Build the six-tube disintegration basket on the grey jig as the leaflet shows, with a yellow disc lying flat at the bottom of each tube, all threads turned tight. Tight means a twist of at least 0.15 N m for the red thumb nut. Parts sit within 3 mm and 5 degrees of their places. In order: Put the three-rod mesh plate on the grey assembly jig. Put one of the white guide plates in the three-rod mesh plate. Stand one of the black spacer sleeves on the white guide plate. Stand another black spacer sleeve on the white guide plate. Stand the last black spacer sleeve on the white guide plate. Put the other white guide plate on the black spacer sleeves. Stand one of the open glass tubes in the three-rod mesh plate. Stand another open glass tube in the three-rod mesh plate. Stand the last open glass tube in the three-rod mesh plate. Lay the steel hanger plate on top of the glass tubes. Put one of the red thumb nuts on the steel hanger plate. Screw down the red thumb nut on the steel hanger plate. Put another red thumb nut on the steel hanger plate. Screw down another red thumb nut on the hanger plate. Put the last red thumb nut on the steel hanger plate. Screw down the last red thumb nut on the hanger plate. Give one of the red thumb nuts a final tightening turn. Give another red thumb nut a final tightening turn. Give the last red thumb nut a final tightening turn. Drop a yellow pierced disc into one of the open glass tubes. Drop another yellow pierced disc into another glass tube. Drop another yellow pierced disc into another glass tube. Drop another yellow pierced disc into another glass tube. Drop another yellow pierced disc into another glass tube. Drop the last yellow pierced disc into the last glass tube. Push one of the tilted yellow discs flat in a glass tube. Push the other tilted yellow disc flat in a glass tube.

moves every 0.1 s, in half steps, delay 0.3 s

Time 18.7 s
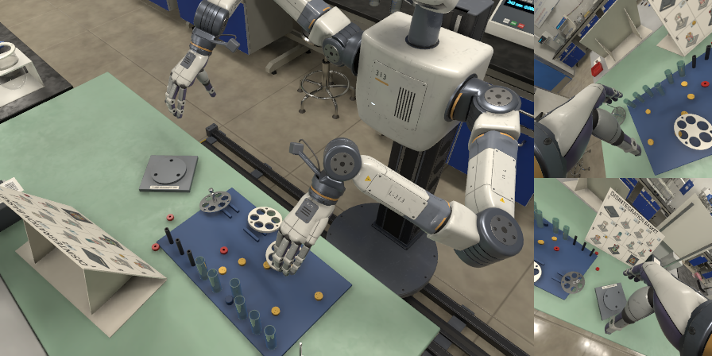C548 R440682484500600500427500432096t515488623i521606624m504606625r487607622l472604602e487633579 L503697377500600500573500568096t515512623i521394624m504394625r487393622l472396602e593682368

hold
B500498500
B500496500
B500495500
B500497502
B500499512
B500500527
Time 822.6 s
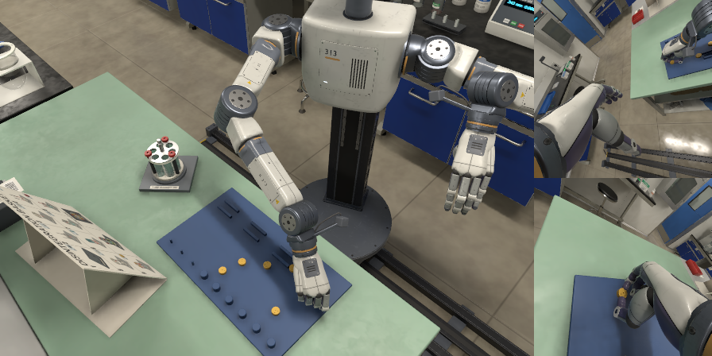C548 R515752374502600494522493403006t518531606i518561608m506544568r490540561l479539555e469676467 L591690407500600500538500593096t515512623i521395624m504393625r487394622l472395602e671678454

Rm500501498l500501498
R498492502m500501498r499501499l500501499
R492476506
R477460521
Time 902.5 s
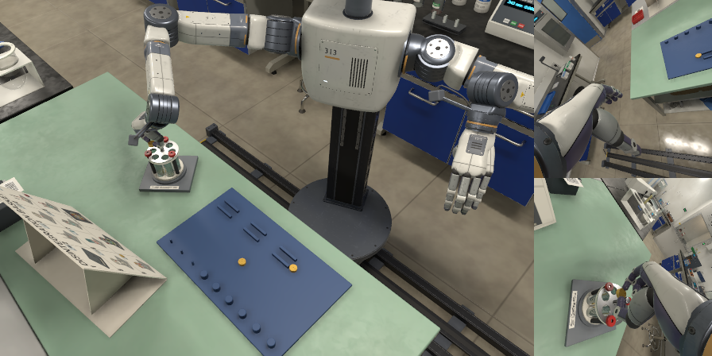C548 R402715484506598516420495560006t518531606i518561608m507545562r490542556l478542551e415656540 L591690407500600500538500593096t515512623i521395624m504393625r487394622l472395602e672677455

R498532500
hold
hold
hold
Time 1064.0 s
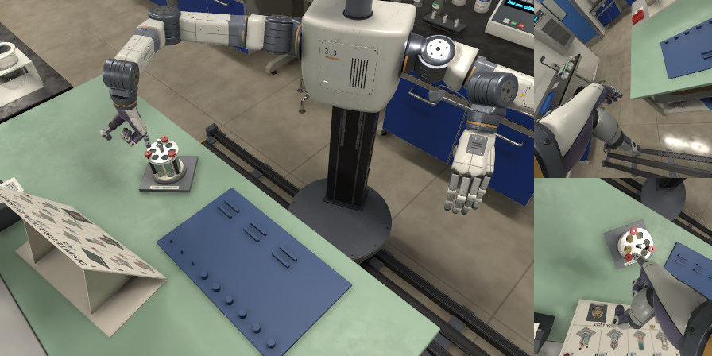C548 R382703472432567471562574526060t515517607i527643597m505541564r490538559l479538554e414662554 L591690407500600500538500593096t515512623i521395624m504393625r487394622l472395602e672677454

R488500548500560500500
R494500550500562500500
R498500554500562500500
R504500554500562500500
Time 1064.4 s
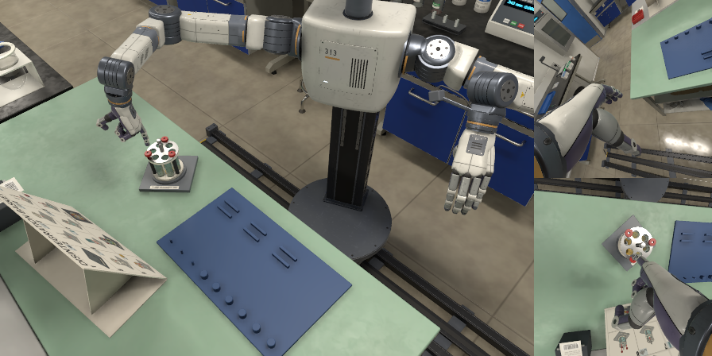C548 R378703482426567500567574500060t515517607i527643597m505541564r490538559l479538554e414662556 L591690407500600500538500593096t515512623i521395624m504393625r487394622l472395602e672678454

R508500552500562500500
R516500549500560500500
R520500547500560500500
R524500543500560500500
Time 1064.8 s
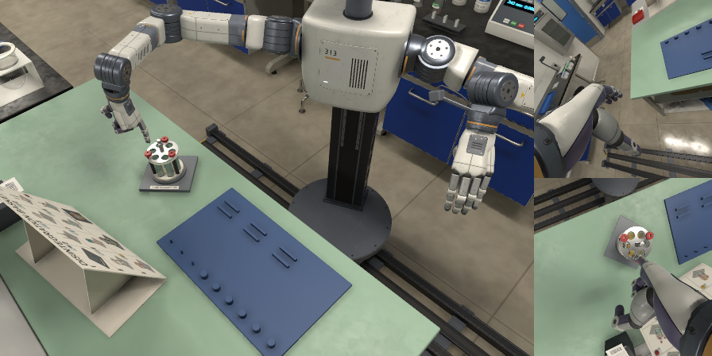C548 R378703492431567526563574476060t515517607i527643597m505541564r490538559l479538554e415663558 L591690407500600500538500593096t515512623i521395624m504393625r487394622l472395602e672678454

R528500541500560500500
R531500537502558500500
R533502535502556500500
R535506529500556500500
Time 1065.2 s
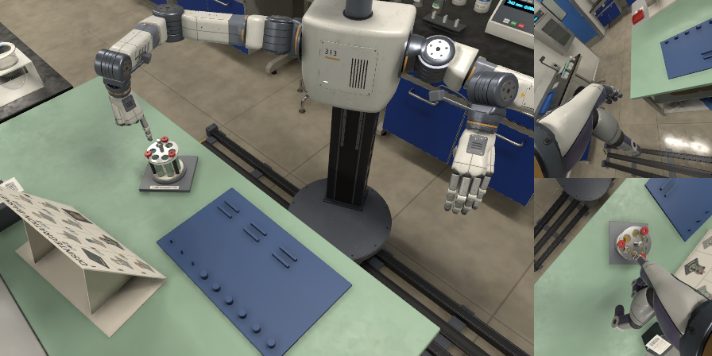C548 R383703502447567551548574453060t515517607i527643597m505541564r490538559l479538554e415665562 L591690407500600500538500593096t515512623i521395624m504393625r487394622l472395602e671678454

R535510525500554500500
R537512521500550500500
R537514517500548498500
R534514513500546500500
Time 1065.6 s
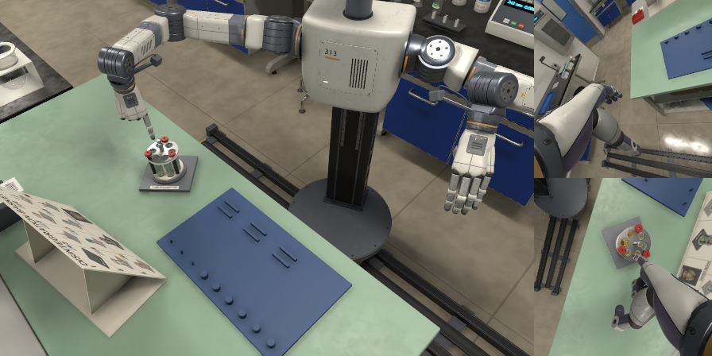C548 R390704509470567568527574439060t515517607i527643597m505541564r490538559l479538554e416667566 L591690407500600500538500593096t515512623i521395624m504393625r487394622l472395602e671678454

R532512511500542500500
R522508505500526500500
hold
hold
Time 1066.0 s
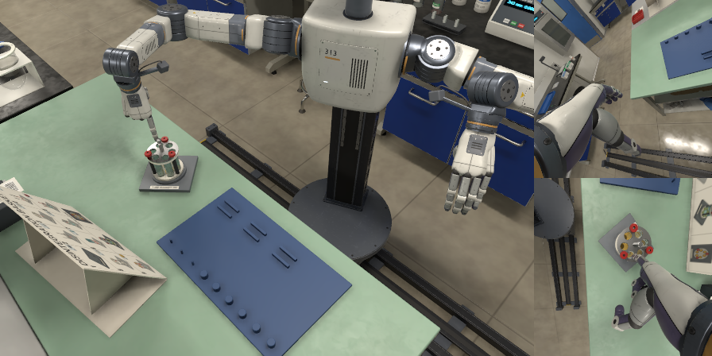C548 R398707513493567574506574433060t515517607i527643597m505541564r490538559l479538554e417669570 L591690407500600500538500593096t515512623i521395624m504393625r487394622l472395602e671678454

hold
hold
hold
hold
hold
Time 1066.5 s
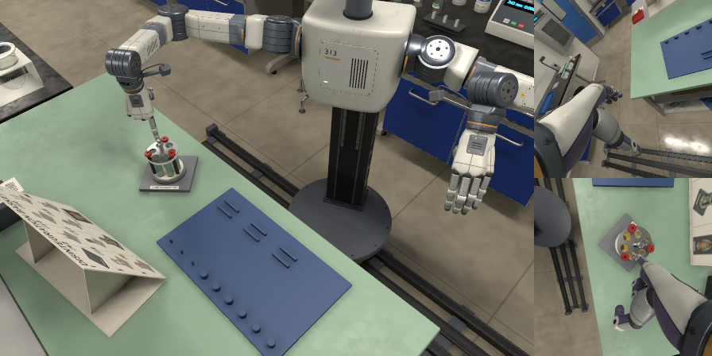C548 R400707513499567574501574433060t515517607i527643597m505541564r490538559l479538554e417669571 L591690407500600500538500593096t515512623i521395624m504393625r487394622l472395602e671678454

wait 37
R500502500
R500504500500502500500
R500508500
R500510500
R500512500
R500512500
R500512500
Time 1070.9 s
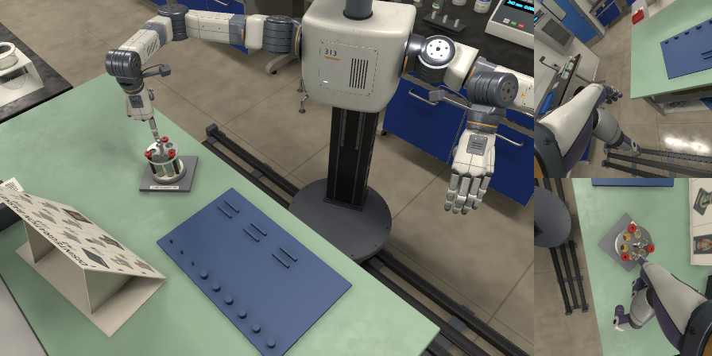C548 R400708513499567574501574433060t515517607i527643597m505541564r490538559l479538554e417669571 L591690407500600500538500593096t515512623i521395624m504393625r487394622l472395602e671678454

R500510500
R500510498
R500510498
R500510500
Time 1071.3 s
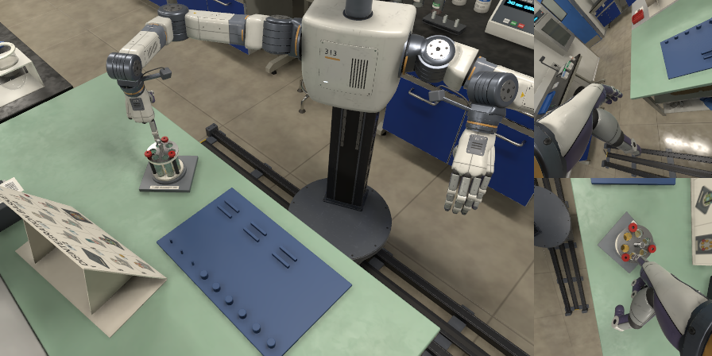C548 R400711513499567574501574433060t515517607i527643597m505541564r490538559l479538554e417670571 L591690407500600500538500593096t515512623i521395624m504393625r487394622l472395602e671678454

R500510500
R500510500
R500510500
R500510500
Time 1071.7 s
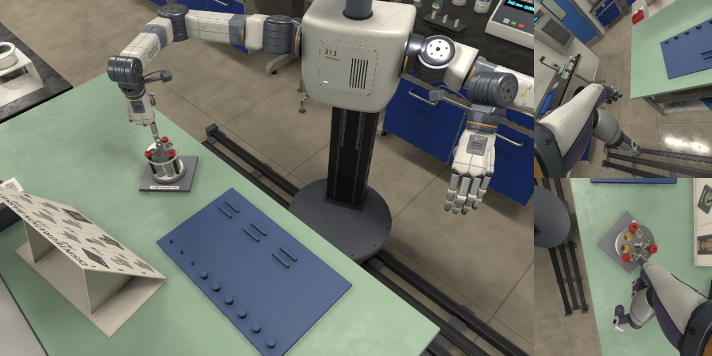C548 R400712513499567574501574433060t515517607i527643597m505541564r490538559l479538554e417670571 L591690407500600500538500593096t515512623i521395624m504393625r487394622l472395602e671678454

R500510500
R500510500
R500510500
R500510500
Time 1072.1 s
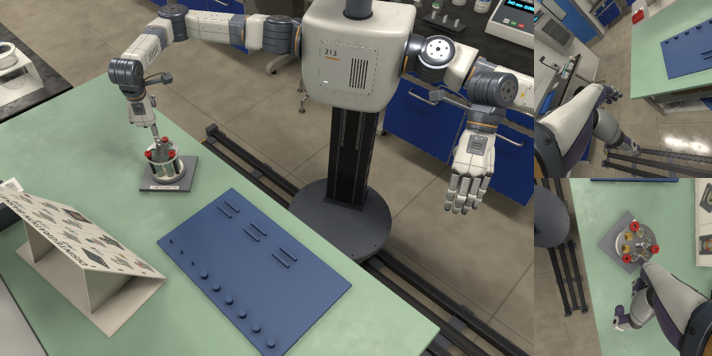C548 R400714513499567574501574433060t515517607i527643597m505541564r490538559l479538554e417670571 L591690407500600500538500593096t515512623i521395624m504393625r487394622l472395602e671678454

R500510500
R500510500
R500510500
R500510500
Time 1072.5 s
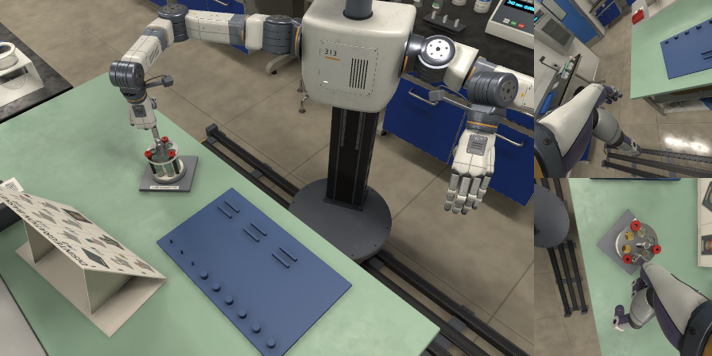C548 R400716513499567574501574433060t515517607i527643597m505541564r490538559l479538554e417670571 L591690407500600500538500593096t515512623i521395624m504393625r487394622l472395602e671678454

R500510500
R500510500
R500510500
R500510500
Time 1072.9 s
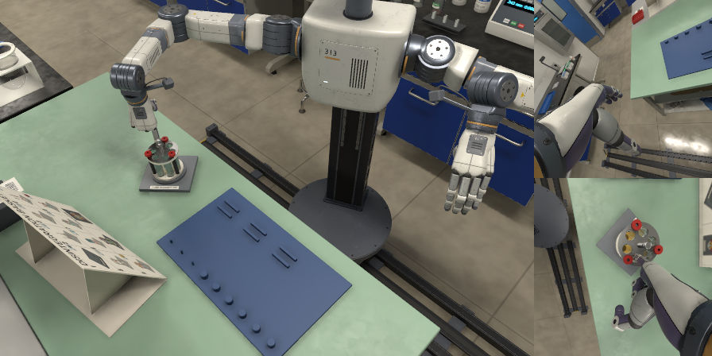C548 R400718513499567574501574433060t515517607i527643597m505541564r490538559l479538554e417670572 L591690407500600500538500593096t515512623i521395624m504393625r487394622l472395602e671678454

R500510500
R500510500
R500510500
R500510500
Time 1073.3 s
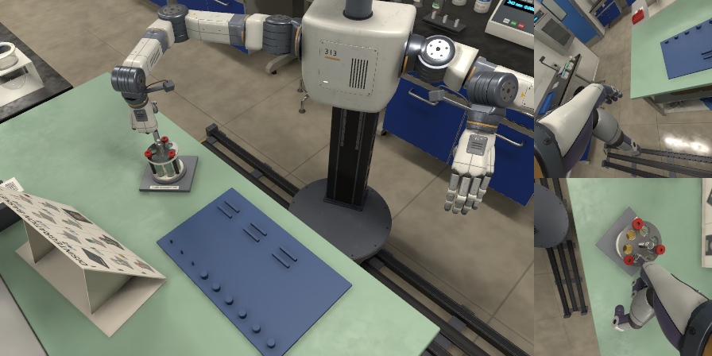C548 R400720513499567574501574433060t515517607i527643597m505541564r490538559l479538554e417670572 L591690407500600500538500593096t515512623i521395624m504393625r487394622l472395602e671678454

R500510500498500498500
R500510500496500498500
R500510500494500500500
R500510500
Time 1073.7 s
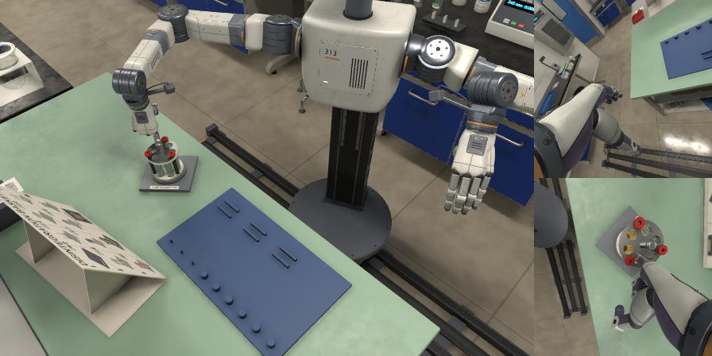C548 R400722513499567574501574433060t515517607i527643597m505541564r490538559l479538554e417671572 L591690407500600500538500593096t515512623i521395624m504393625r487394622l472395602e671678454

R500508500496500500500
R500508500496500500500
R500510500494500500500i500501499
R500510500i500501498
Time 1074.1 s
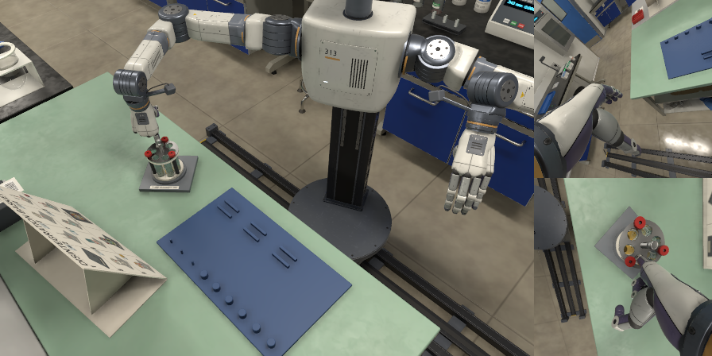C548 R400724513499569572501572431060t515517607i527643597m505541564r490538559l479538554e418671573 L591690407500600500538500593096t515512623i521395624m504393625r487394622l472395602e671678454

R500510500i500502498
R500508498
R500508498i500502498
R500508498i500502498
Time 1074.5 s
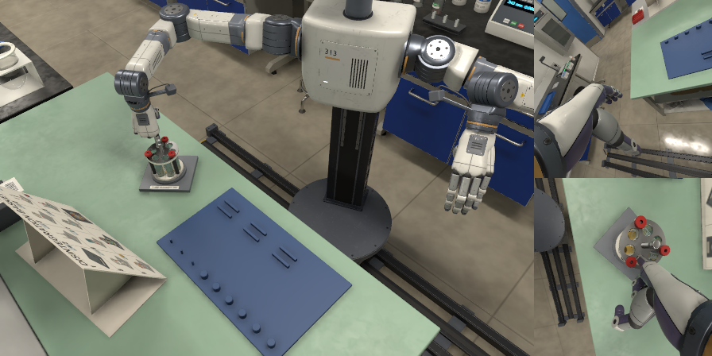C548 R400726513499571570501570429060t515517607i527643597m505541564r490538559l479538554e418671574 L591690407500600500538500593096t515512623i521395624m504393625r487394622l472395602e671678454

R500510500
R500508500
R500498500
hold
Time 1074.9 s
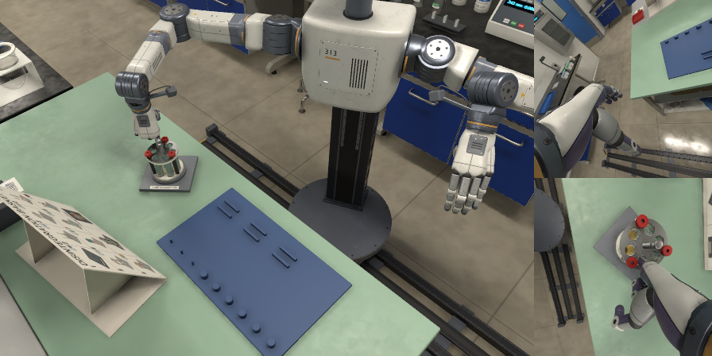C548 R400728513499571570501570429061t515517607i527644597m505541564r490538559l479538554e418672574 L591690407500600500538500593096t515512623i521395624m504393625r487394622l472395602e672678454

Ri500502498
hold
hold
hold
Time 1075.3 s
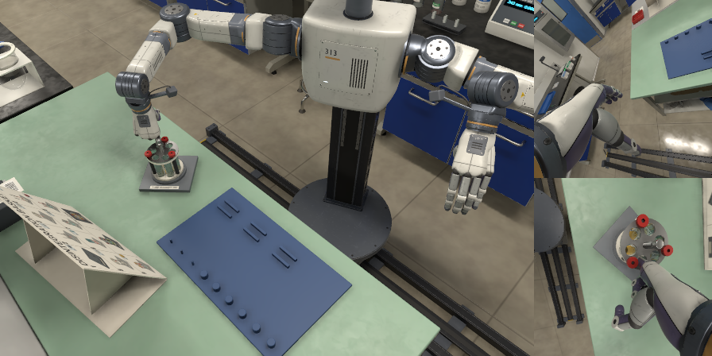C548 R400728513499571570501570429061t515517607i527644596m505541564r490538559l479538554e418672575 L591690407500600500538500593096t515512623i521395624m504393625r487394622l472395602e671678454

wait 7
Ri499502498
hold
hold
hold
R500502498i500502498
hold
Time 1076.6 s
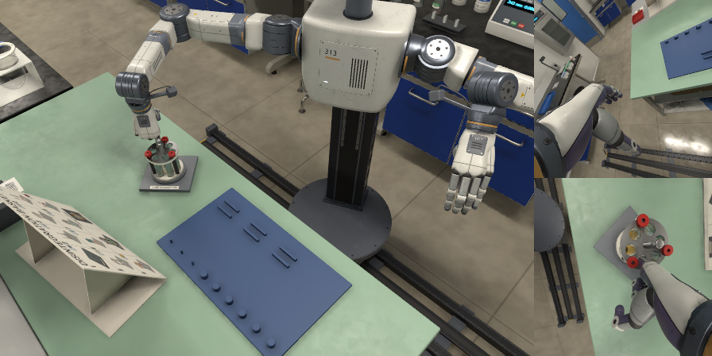C548 R400728513499571570501570429061t515517607i527645596m505541564r490538559l479538554e418672574 L591690407500600500538500593096t515512623i521395624m504393625r487394622l472395602e671678454

hold
Ri501502498
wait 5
Ri498496505
hold
hold
R498502502500500500500
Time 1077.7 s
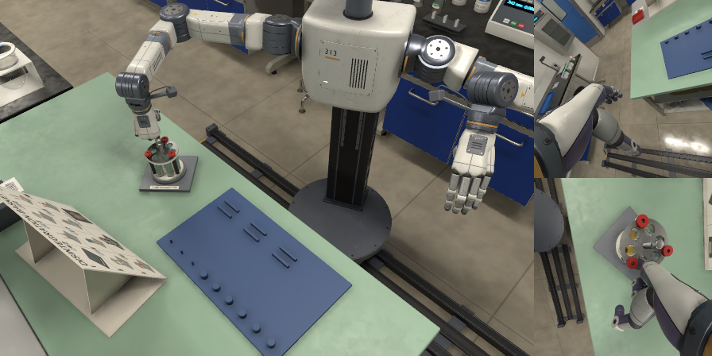C548 R400728513499571570501570429060t515517607i527644597m505541564r490538559l479538554e418672574 L591690407500600500538500593096t515512623i521395624m504393625r487394622l472395602e671678454

Ri499498502
Ri499497503
hold
Ri499497503
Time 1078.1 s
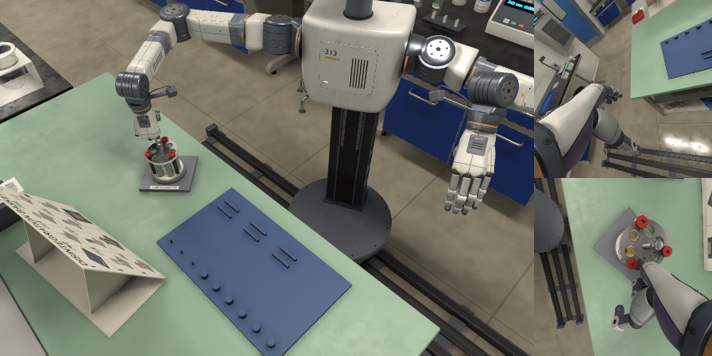C548 R400728512499572569501569428059t515517607i526641600m505541564r490538559l479538554e418672574 L591690407500600500538500593096t515512623i521395624m504393625r487394622l472395602e672678454

Ri499497503
Ri499497504
hold
hold
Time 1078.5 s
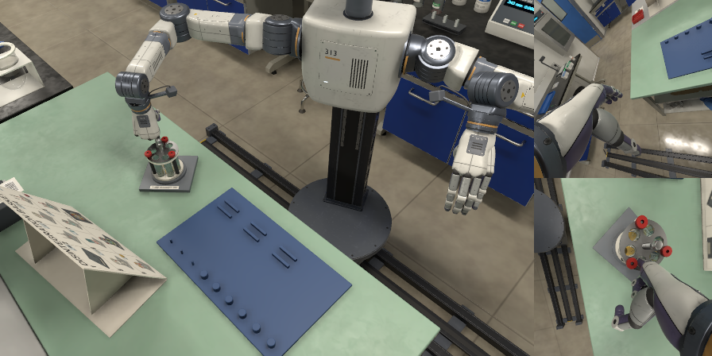C548 R400728512499572569501569428058t515517607i526640601m505541564r490538559l479538554e418672575 L591690407500600500538500593096t515512623i521395624m504393625r487394622l472395602e672678454

hold
Ri499498502
hold
hold
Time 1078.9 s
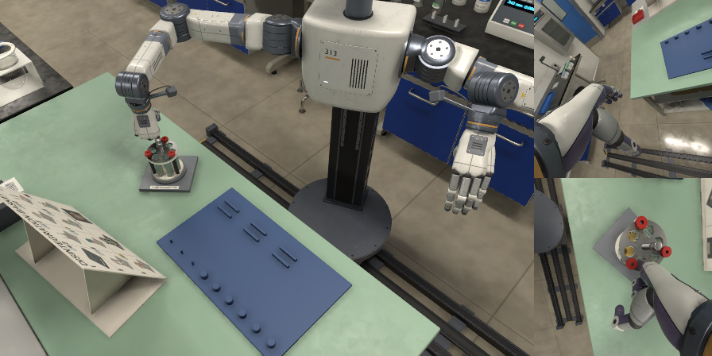C548 R400728512499572569501569428057t515517607i525638604m505541564r490538559l479538554e418672575 L591690407500600500538500593096t515512623i521395624m504393625r487394622l472395602e671678454

hold
hold
hold
hold
hold
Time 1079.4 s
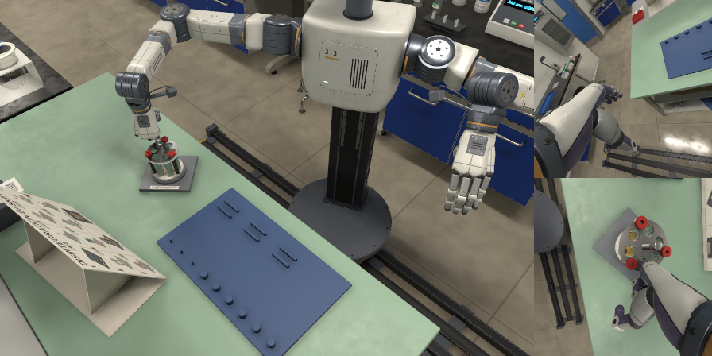C548 R400728512499572569501569428057t515517607i525637605m505541564r490538559l479538554e418672575 L591690407500600500538500593096t515512623i521395624m504393625r487394622l472395602e671678454

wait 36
R500500502504500500500
R500498500506500500500
R500498500508500500500
R498498500508500500500
R498498500506500500500
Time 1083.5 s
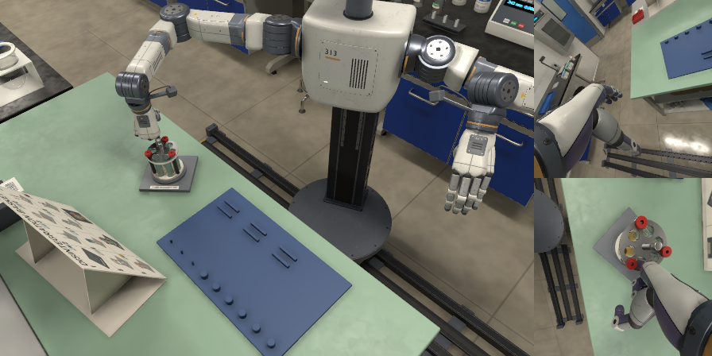C548 R400728512499572570501570428057t515517607i525637605m505541564r490538559l479538554e418672574 L591690407500600500538500593096t515512623i521395624m504393625r487394622l472395602e671678454

R500498500506500500500
R500498500508500500500
R500498500508500500500
Ri500499501
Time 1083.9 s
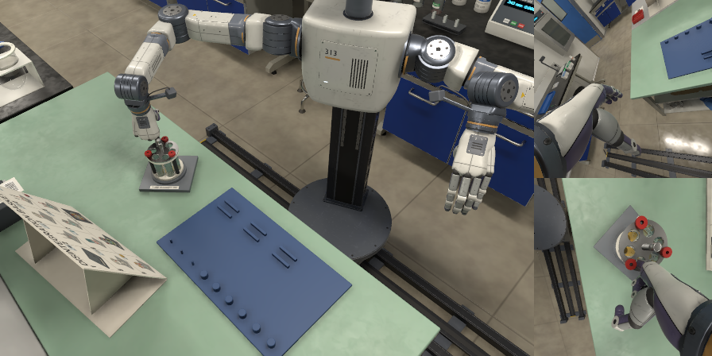C548 R400727512499569573501573431057t515517607i525637604m505541564r490538559l479538554e417671572 L591690407500600500538500593096t515512623i521395624m504393625r487394622l472395602e671678454

hold
hold
hold
hold
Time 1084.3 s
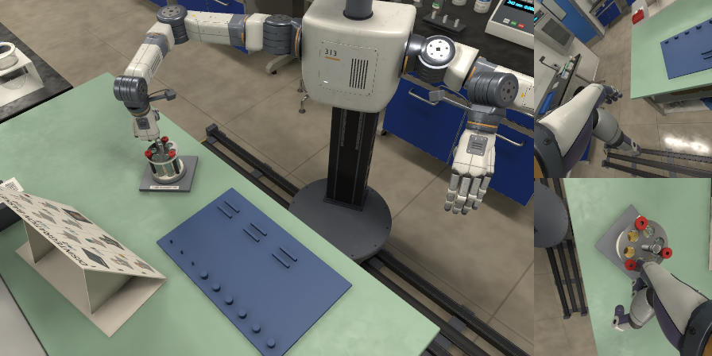C548 R400726512499566575501575434057t515517607i525638604m505541564r490538559l479538554e417671570 L591690407500600500538500593096t515512623i521395624m504393625r487394622l472395602e671678454

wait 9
R500498500
R500496500
R500494500i500499501
R498492500
hold
hold
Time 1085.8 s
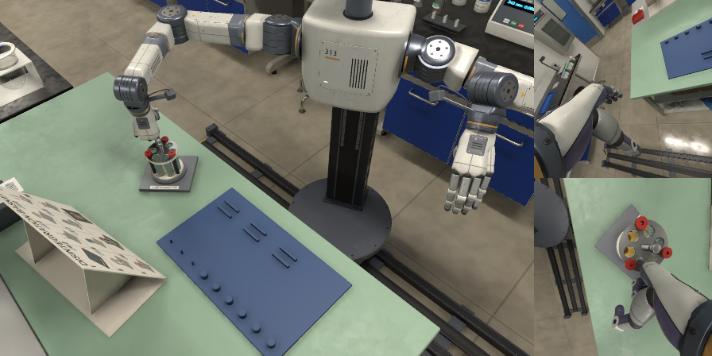C548 R400726512500566575502575434057t515517607i525638604m505541564r490538559l479538554e417671570 L591690407500600500538500593096t515512623i521395624m504393625r487394622l472395602e671678454

R500500502
hold
hold
hold
